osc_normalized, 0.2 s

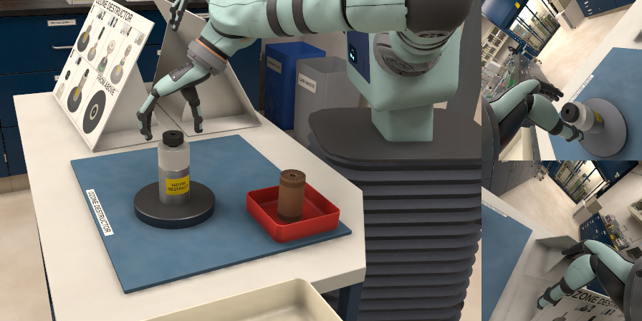R 469 31 1113, 0 0 -100, 100 0 0, 81, tips 13 -10 103, 18 89 104, 3 90 105. L 506 360 1015, 0 0 -100, -97 -26 0, 70, tips 13 2 105, 18 -80 106, 4 -81 105. Base. Camera 456 1152 1341, -7 -90 -43, -100 6 3

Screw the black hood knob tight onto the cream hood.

[0.000, 0.000, 0.000, 0.000, 0.000, 0.000, -1.00, 0.000, 0.000, 0.000, 0.000, 0.000, 0.000, 0.000, 0.000, 0.000, -0.021, -0.007, 0.176, 0.000, 0.000, 0.000, -0.74, 0.000, 0.000, 0.000, 0.000, 0.000, 0.000, 0.000, 0.000, 0.000, 0.000, 0.000, 0.000]
